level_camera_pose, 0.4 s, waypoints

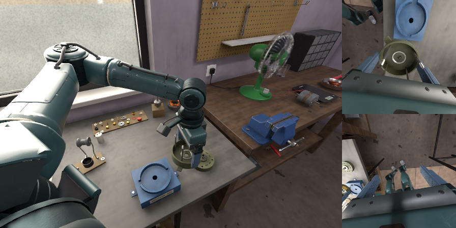R 395 244 37, 0 100 0, 57 0 -82, 110. L 52 392 317, 0 100 1, -32 -1 95, 99. Base. Camera 577, 0 61 79, 100 0 0
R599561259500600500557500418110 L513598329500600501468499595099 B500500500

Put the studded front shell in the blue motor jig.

L493613327500600501515499599090
